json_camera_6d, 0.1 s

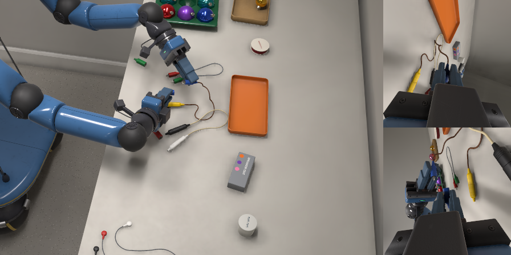R -72 -93 1733, 36 -53 77, -8 80 59, 13. L 0 -141 1757, 54 84 -4, 30 -23 -93, 12. Camera 1398, 7 -61 -79
{"right": {"position": [-0.072, -0.093, 1.733], "rotation": [0.929, 0.276, -0.246, -0.082, 0.803, 0.590], "gripper": 0.013}, "left": {"position": [0.000, -0.141, 1.757], "rotation": [0.789, -0.488, 0.374, 0.296, -0.232, -0.927], "gripper": 0.012}}

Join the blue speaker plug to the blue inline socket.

{"right": {"position": [-0.070, -0.104, 1.738], "rotation": [0.900, 0.430, -0.078, -0.261, 0.673, 0.692], "gripper": 0.000}, "left": {"position": [0.004, -0.142, 1.754], "rotation": [0.761, -0.411, 0.503, 0.358, -0.381, -0.853], "gripper": 0.000}}
